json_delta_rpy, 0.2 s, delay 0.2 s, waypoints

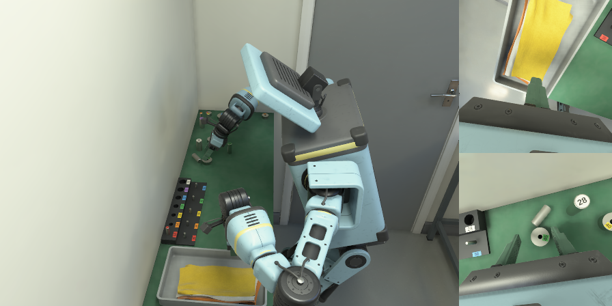R 472 -304 59, 50 0 -87, -1 -100 0, 63. L 304 309 152, 0 0 -100, 17 -99 0, 0. Base. Camera 245 1122 1148, 7 -79 -60, -100 -9 0

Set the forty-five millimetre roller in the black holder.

{"right": {"position": {"x": -1.6, "y": -4.3, "z": -27.3}, "rotation": {"roll": 0.5, "pitch": 0.5, "yaw": 1.0}}, "left": {"position": {"x": 0.1, "y": 0.1, "z": 0.0}, "rotation": {"roll": 0.0, "pitch": 0.1, "yaw": 0.1}}, "base": {"forward": 0.2, "left": -0.2, "turn_left": 0.0}}
